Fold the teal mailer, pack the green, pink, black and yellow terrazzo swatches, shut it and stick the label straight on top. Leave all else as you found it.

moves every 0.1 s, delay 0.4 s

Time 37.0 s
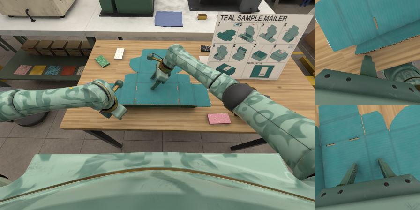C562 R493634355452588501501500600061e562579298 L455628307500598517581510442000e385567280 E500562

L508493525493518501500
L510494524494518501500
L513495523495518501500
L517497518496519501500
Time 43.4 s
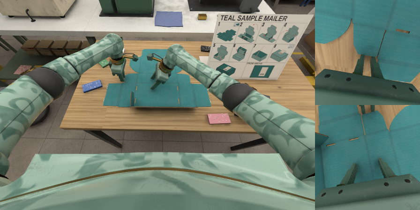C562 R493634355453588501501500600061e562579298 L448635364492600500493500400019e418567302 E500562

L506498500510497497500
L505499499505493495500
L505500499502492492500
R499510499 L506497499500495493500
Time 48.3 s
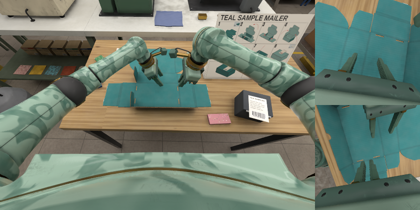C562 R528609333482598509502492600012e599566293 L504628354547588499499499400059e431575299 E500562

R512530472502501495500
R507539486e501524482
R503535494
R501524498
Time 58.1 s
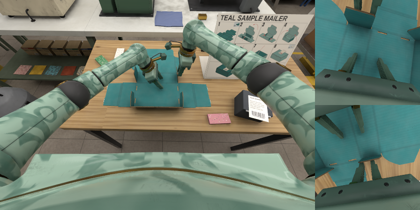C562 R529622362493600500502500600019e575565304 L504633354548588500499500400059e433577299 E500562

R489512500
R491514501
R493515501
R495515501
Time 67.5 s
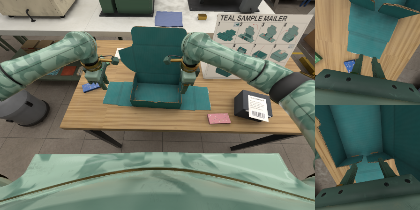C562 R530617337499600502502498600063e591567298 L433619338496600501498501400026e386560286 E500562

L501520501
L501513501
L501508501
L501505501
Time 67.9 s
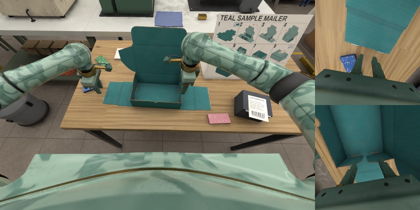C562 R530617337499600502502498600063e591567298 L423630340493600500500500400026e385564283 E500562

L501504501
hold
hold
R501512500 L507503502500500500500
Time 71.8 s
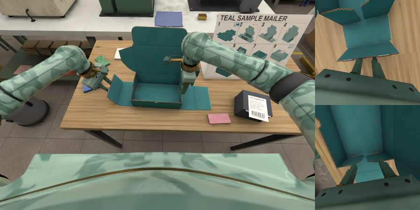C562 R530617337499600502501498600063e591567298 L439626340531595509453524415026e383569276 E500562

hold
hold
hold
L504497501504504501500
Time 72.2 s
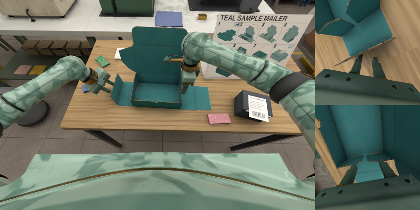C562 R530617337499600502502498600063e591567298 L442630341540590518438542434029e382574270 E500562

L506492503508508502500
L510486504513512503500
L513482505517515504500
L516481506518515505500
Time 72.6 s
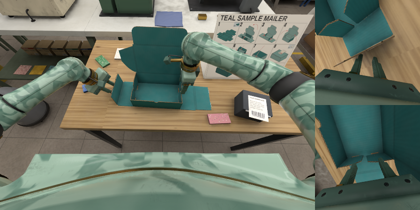C562 R530617337499600502502498600063e591567298 L442631342541589521436544437029e382575270 E500562

L518482506517514506500
L520484506516513506500
L522486506515513507500
L523488505513511507500
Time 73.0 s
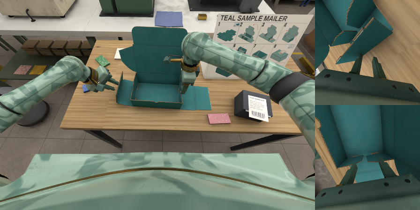C562 R530617337499600502502498600063e591567298 L446624343541585532424552461029e380574268 E500562

L523490504512510506500
L523493504511508506500
L524495503509506505500
L525498502507503503500
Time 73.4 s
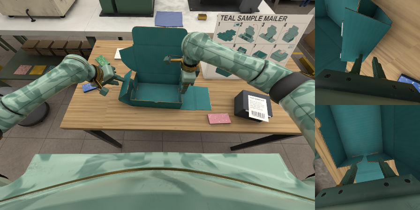C562 R530617337499600502502498600063e591567298 L453618345541581542415550485029e382575269 E500562

L523501501505500502500
L519505500503499503500
L514508500502500505500
L508512500501500508500
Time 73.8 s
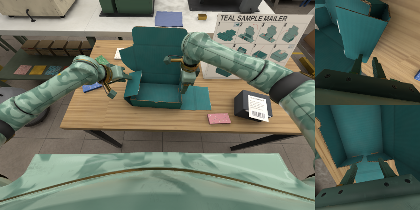C562 R530617337499600502502498600063e591567298 L464614346540576551410543505029e386578272 E500562

L504515501500500512497
L502518501500500516500
L500518501500500518495
L499519501500500519500e522509509
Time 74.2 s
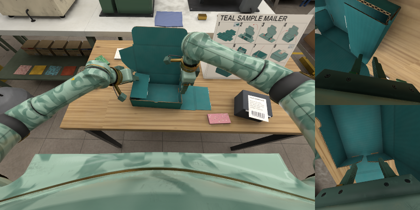C562 R530617337499600502502498600063e590567298 L471615346536575555408540507029e392582275 E500562

R501510499498500499507 L499518501500500518494
R501509499 L497516501500499513500
R501508499 L498516501499500506494
R501507498 L496511502499500502500
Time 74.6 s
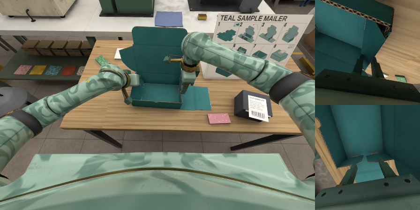C562 R530617337499600502502498600063e591567298 L471621346517581557402516507022e398585279 E500562

L496507501499500501493
L497502501499500501493
L498500501499499501495
L498500501500499500495
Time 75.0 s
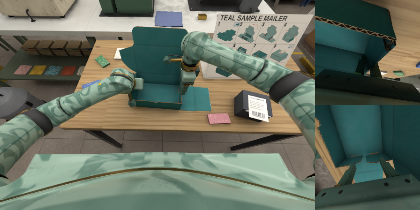C562 R530617337500600501502499600070e590566298 L471625345505581558400501507015e404587281 E500562

hold
hold
hold
hold
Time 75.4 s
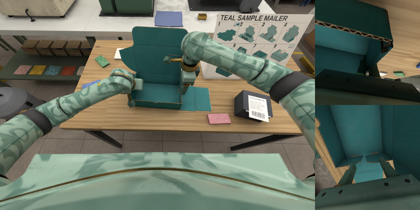C562 R530617336500600501502499600070e590566298 L470626345505582557400500508009e404587280 E500562

hold
L500503501500498500508
L500507501
L500511501
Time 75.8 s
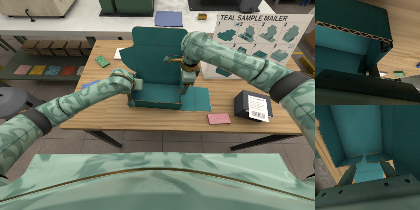C562 R530617336500600501502499600070e590566298 L470626345505582557400500508008e404587280 E500562

L500515501499499500508
L500517500
L500518501
R500507499 L500516501
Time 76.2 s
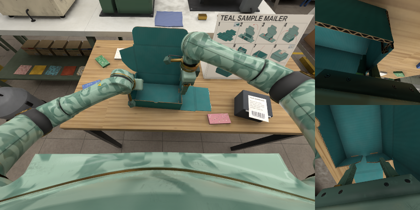C562 R530617337500600501502499600070e590566298 L470626346505581558400500508009e404587280 E500562

L500514502503500500508
L500513502
hold
hold
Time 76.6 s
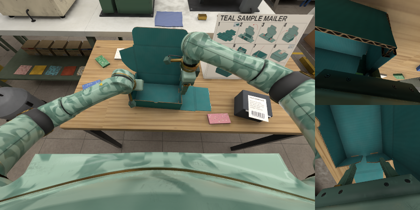C562 R530617337500600501502499600069e590566298 L470628346504584555400500507010e405587281 E500562

R500504499 L500509502504500500490
R501500499 L500507502
R503493498 L500506502
R507486496500500500483
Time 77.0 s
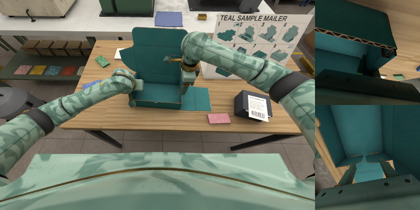C562 R530617337500600501502499600069e590566299 L470629345504584554400500507010e405587281 E500562

R517484493500501500500
R529488490501503500462e527494486
R540499489501504500500
R548509490501505499496
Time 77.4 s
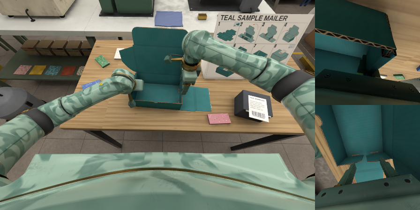C562 R531614335500600501502499600070e591565298 L470628345504584554400500508009e405587280 E500562

R551516494500505498500
R551519498499505497500
R549521500498504496500
R545523501498503496500
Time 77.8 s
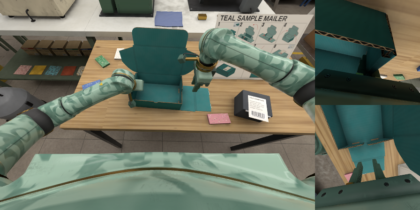C562 R545612331500600502506498600026e602563293 L470629345504584554400500508009e405587281 E500562

R534526501499503498500
R521528501499502499500
R509526501
R501523501500500499500
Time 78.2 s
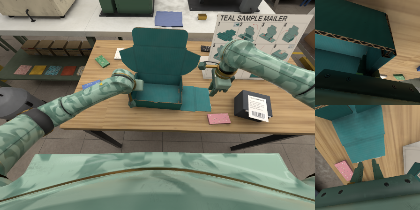C562 R566620329505600501513499599026e614563281 L470629345504584554400500508009e405587280 E500562

R499517501
R499511500
R500506501
R500504501
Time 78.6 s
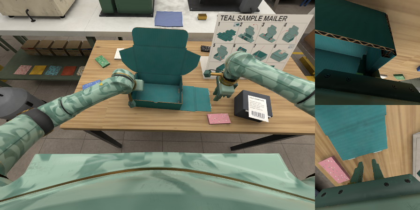C562 R574631330506600499515500599026e616567276 L470629345504584554400500508009e405587280 E500562

hold
R500505500
hold
hold
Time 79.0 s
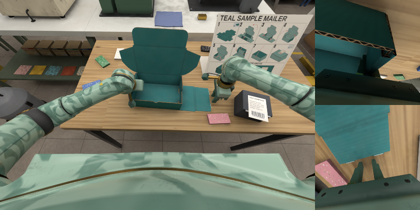C562 R574635330507600499515500599026e615569276 L470629345504584554400500508009e405587281 E500562

R497502498500501500500 L500507502
R494500496500502500500
R492499496 L501507502
R494499499
R497500501
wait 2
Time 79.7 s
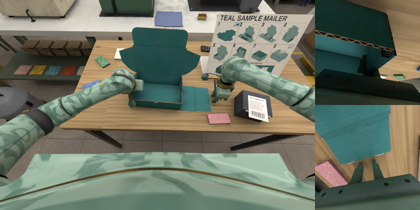C562 R573635329507600499516500599026e615569276 L470629345504584554400500508009e405587281 E500562

R498500501
R497500501
hold
hold
hold
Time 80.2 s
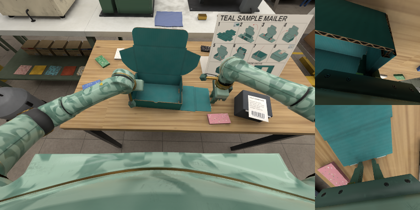C562 R572635328507600499516500599026e615569276 L470629345504584554400500508009e405587281 E500562

R496500501 L502507502
hold
R495500501497501501500
R495499501493501502500
R495497501490501503500
R495496501488501504500
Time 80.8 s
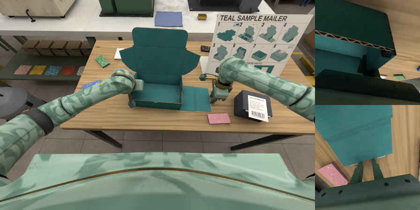C562 R571635329508600499516499599026e614569277 L470629345504584554400500508009e405587281 E500562

R494497501489499503500
R494498501492496503500
R494499502496493506500
R495499503499492509500
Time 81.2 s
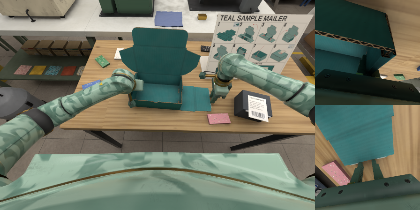C562 R571634328506599488517511598026e612569280 L470629345504584554400500508009e405587281 E500562

R495496502500495507500
R494492501500498503500 L501507503
R493490501500499504500
R492489501501499506500
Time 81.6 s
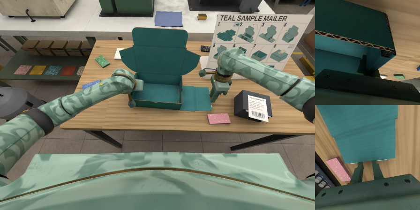C562 R571633329503598478509521597026e609568283 L470629345504584554400500508009e405587281 E500562

R490488501502500507500
R489488501503501506500
R488489501505501503500
R487491501507500502500
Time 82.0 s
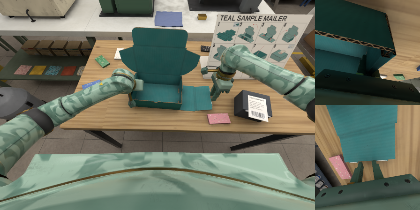C562 R571631329499598478505522598026e611567283 L470629345504584554400500508009e405587281 E500562

R487495500510495504500e506506489
R488499500513489507500
R489502500515485509500
R490503501516483510500
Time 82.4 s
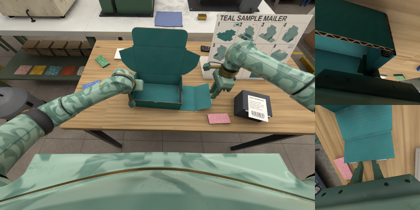C562 R567625330493599486505515599026e613566281 L470629345504584554400500508009e405587281 E500562

R489505503515481512500
R489507504515480512500
R489511505516479508500
R490513505516479505503
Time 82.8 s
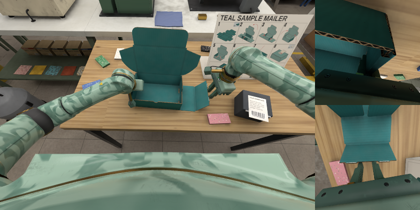C562 R563624329485599504488494599026e617568274 L470629345504584554400500508009e405587281 E500562

R492512504515482503500
R493513504513485501500
R494510503508491500500
hold
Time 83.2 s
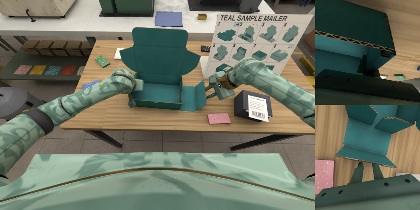C562 R559626331469594517465473590026e620572266 L470629345504584554400500508009e405587281 E500562

hold
R499501500500499500500
hold
hold
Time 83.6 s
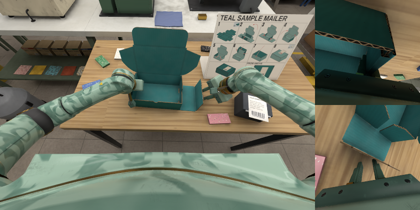C562 R557630332463589527448456573029e620574261 L470629345504584554400500508009e405587281 E500562

R497497502504496498500
R495492503508492497500
R492486505513488495500
R489482507516486493500
R486481508517485492500
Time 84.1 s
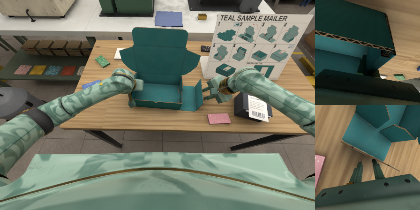C562 R557630332462589527448456573029e621574261 L470629345504584554400500508009e405587281 E500562

R484482508516485491500
R482484508515487491500
R480486508514488491500
R479488508513489491500
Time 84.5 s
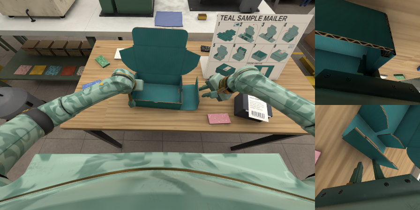C562 R554625334464586537434449555029e621574261 L470629345504584554400500508009e405587281 E500562

R478489508511490492500
R478492507509492493500
R478494507508494494500
R477497505507497496500
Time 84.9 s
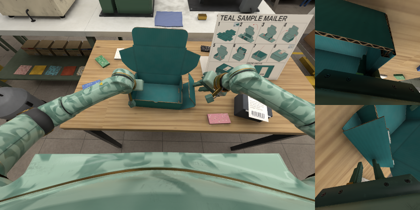C562 R547617337467581548419450529029e619576263 L470629345504584554400500508009e405587281 E500562

R478500504506500497500
R482504502503501497500
R487508502500500495500
R492512501499500492500
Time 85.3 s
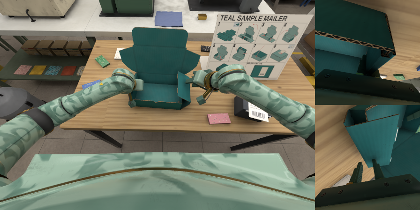C562 R538613340469577556411456511029e613580268 L470629345504584554400500508009e405587281 E500562

R497515501499500489497
R500517501498500485500
R501519501497500482495e476509511
R501518501497500481500
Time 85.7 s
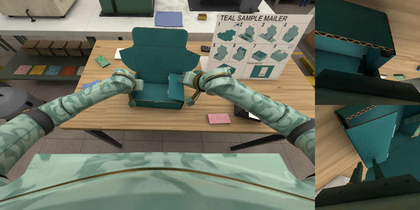C562 R530614341473575561409461509029e605585272 L470629345504584554400500508009e405587281 E500562

R501518500498500482495
R503515500498501487500
R503516500498501494494 L501507502
R504513501498500498500
